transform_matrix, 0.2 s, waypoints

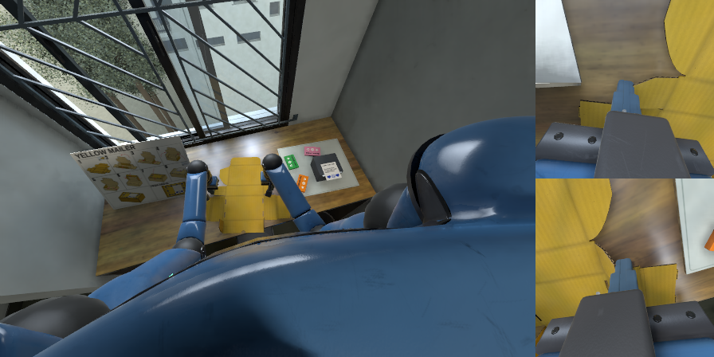R 427 -149 48, 0 -1 -100, -29 -96 1, 0. L 511 133 12, 0 1 -100, -29 -96 -1, 0. Base. Camera 89 -20 865, 42 -14 -89, -31 -95 0
right matrix: 0.958 -0.285 0.005 0.427 -0.285 -0.958 -0.007 -0.149 0.006 0.005 -1.000 0.048; gripper: 0.000
left matrix: 0.958 -0.287 0.002 0.511 -0.287 -0.958 0.005 0.133 0.001 -0.006 -1.000 0.012; gripper: 0.000
base: 0.000 0.000 0.000

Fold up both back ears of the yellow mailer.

right matrix: 0.958 -0.285 0.002 0.437 -0.285 -0.958 0.012 -0.115 -0.002 -0.012 -1.000 0.048
left matrix: 0.957 -0.290 -0.001 0.511 -0.290 -0.957 0.001 0.132 -0.001 -0.001 -1.000 0.012
